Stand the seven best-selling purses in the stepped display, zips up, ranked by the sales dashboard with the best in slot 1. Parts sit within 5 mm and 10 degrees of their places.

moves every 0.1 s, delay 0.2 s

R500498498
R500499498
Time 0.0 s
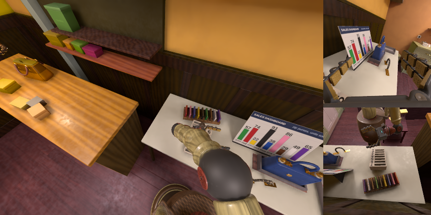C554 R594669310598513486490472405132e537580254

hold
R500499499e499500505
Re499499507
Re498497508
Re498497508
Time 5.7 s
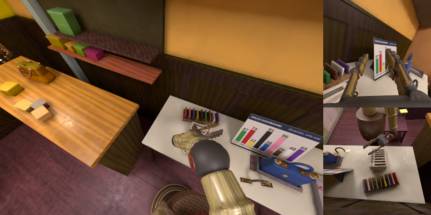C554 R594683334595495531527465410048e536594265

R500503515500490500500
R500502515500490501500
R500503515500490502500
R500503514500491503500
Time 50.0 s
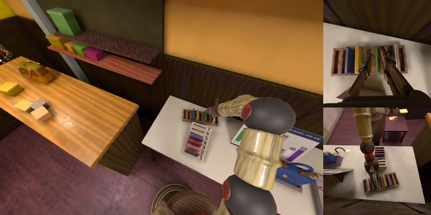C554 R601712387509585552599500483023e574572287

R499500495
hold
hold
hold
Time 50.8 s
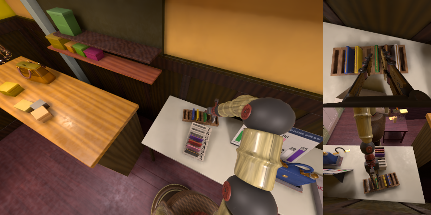C554 R601713387509585552599500483023e574572287

R499520498501501500486
R500516496
R500509496
R500503497
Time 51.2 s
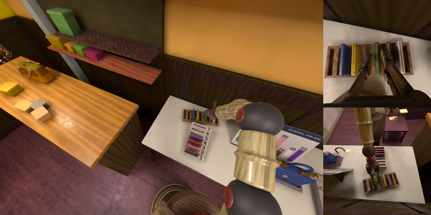C554 R600722387509585552598500483023e574579289

hold
hold
hold
hold
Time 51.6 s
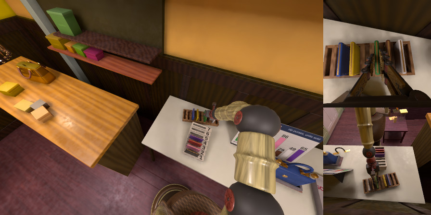C554 R600723387509585552598500483013e574582288

R499500497500500500496
hold
hold
R500491497
R500481497
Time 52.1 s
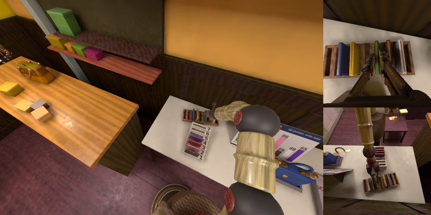C554 R600723388509585552598500483012e574582289

R500466499501499500500
R499458497500497500500
R498459494500492500500
R496466491500486500500
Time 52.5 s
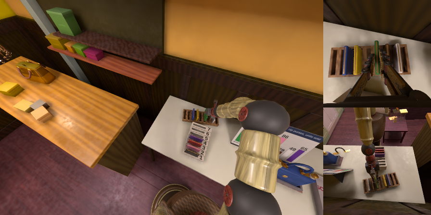C554 R600713388509585553599500484012e573575287

R494470488501482500500
R493472485500481500500
R490478480500481500500
R488482477500481500500
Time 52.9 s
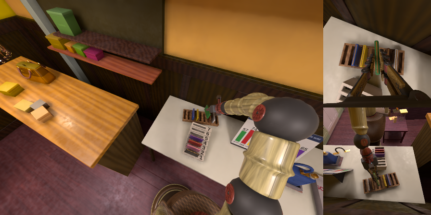C554 R598699384498585553600500505012e574564281

R486487476500481501500
R485490474500481500500
R485493473500481500500
R485495473500480501500
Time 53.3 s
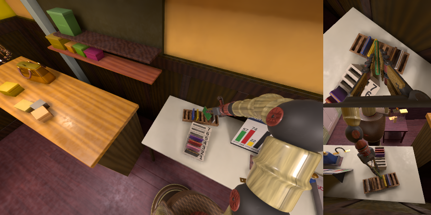C554 R593693375483585550595500532012e576558274

R485496472500480501500
R486496473500481500500
R485496473500481500500
R484497472500481500500
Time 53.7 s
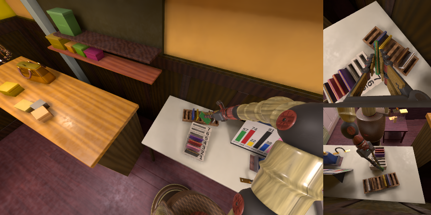C554 R587692363469585543582500558012e577556270

R485497472500481500500
R486497472500481500500
R486500472500481501500
R486503473500481501500
